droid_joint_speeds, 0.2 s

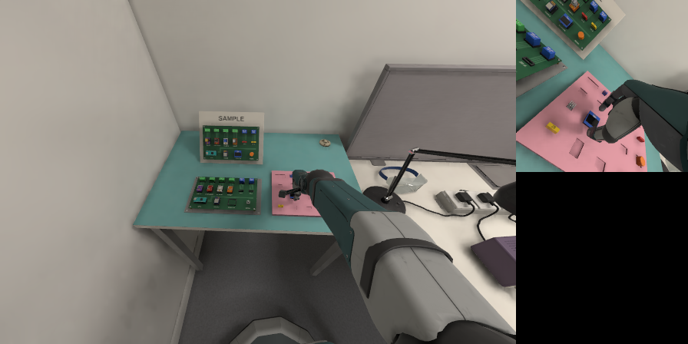R joints -82 28 97 16 1, 132 618 42, -1 2 -100, 15 99 2, 24, tips 15 20 125, 15 74 125, 7 43 74. Torso joints 477. Base. Head 83 49. Camera -51 250 605, 7 65 -76, 99 -11 0

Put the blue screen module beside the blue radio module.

[-0.01, 0.11, 0.01, -0.07, 0.01, 0.75, 0.000, 0.000, 0.000, 0.000, 0.000, 0.000, 0.000, 0.000, 0.000, 0.000, 0.000, 0.000, 0.00, 0.00, 0.00]
